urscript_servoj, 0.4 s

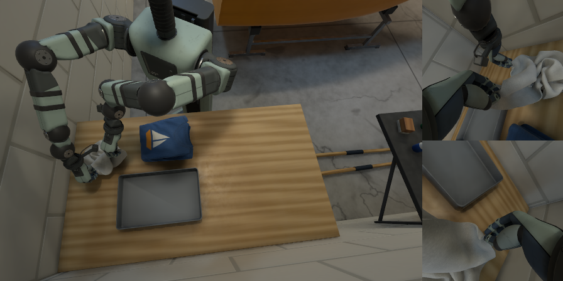R joints 118 9 23 84 15 -18 -40, 566 -130 100, -24 -16 -96, 80 53 -29, 0, tips 13 36 103, 19 46 105, 3 46 105, -10 42 102. L joints 123 -9 67 106 69 10 25, 445 -65 188, 0 -1 -100, -100 -2 0, 0, tips 13 -38 102, 18 -49 104, 3 -50 104, -11 -47 102. Torso joints 757. Base. Camera 520 371 982, -33 -13 -94, -44 90 3
servoj([2.0597, 0.1572, 0.4054, 1.4666, 0.2553, -0.3119, -0.7062]) # right
rq_move(255) # right
set_thumb([0.013, 0.036, 0.103]) # right
set_index([0.019, 0.046, 0.105]) # right
set_middle([0.003, 0.046, 0.105]) # right
set_ring([-0.010, 0.042, 0.102]) # right
servoj([2.1493, -0.1565, 1.1701, 1.8458, 1.2087, 0.1684, 0.4362]) # left
rq_move(255) # left
set_thumb([0.013, -0.038, 0.102]) # left
set_index([0.018, -0.049, 0.104]) # left
set_middle([0.003, -0.050, 0.104]) # left
set_ring([-0.011, -0.047, 0.102]) # left
set_torso([0.757])
set_base([0.000, 0.000, 0.0000])

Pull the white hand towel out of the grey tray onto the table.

servoj([2.2480, 0.2820, 0.3978, 1.6755, 0.2688, -0.1947, -0.6454]) # right
set_thumb([0.014, 0.047, 0.098]) # right
set_index([0.017, 0.038, 0.102]) # right
set_middle([0.004, 0.043, 0.103]) # right
servoj([2.1871, -0.0813, 1.1734, 1.8569, 1.1884, 0.1389, 0.3540]) # left
set_thumb([0.014, -0.046, 0.099]) # left
set_index([0.017, -0.041, 0.101]) # left
set_middle([0.003, -0.048, 0.104]) # left
